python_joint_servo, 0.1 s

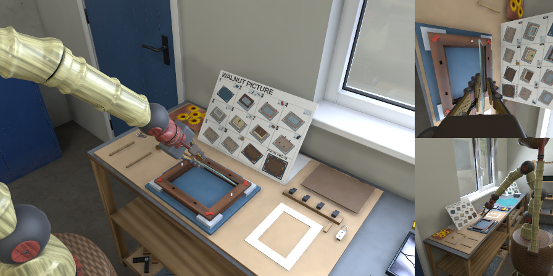R joints 10 -14 30 120 32 11 -129, 548 -66 933, 57 0 -82, 82 -2 57, 14. Torso joints 80. Camera -37 -628 1597, 61 54 -58, 66 -75 -2
arm.servo_j([0.181, -0.246, 0.524, 2.097, 0.557, 0.191, -2.251])
arm.gripper.move(0.014)
torso.move(0.080)

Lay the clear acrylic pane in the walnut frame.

arm.servo_j([0.184, -0.255, 0.532, 2.095, 0.568, 0.197, -2.263])
arm.gripper.move(0.026)
